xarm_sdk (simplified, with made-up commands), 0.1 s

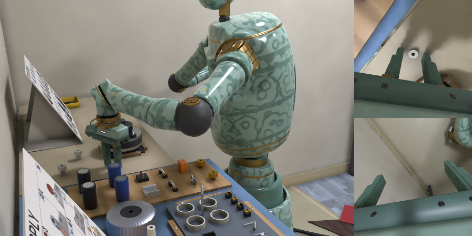R 34 -523 752, -2 -1 -100, 0 100 -1, 110. L 478 344 840, 0 0 -100, 79 -61 0, 34. Base. Camera 267 1376 1328, 1 -95 -32, -100 0 -3
right.set_servo_cartesian([34.5, -523.1, 752.2, -179.3, -1.0, -179.9])
right.set_gripper_position(850)
left.set_servo_cartesian([477.7, 343.8, 840.5, -180.0, 0.1, 52.0])
left.set_gripper_position(264)
base.move(0.0, 0.0, 0.0)

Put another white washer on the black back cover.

right.set_servo_cartesian([34.5, -523.2, 752.1, -179.3, -1.0, -179.9])
left.set_servo_cartesian([478.0, 342.9, 834.6, -180.1, 0.1, 52.0])
base.move(-0.1, 0.1, 0.0)
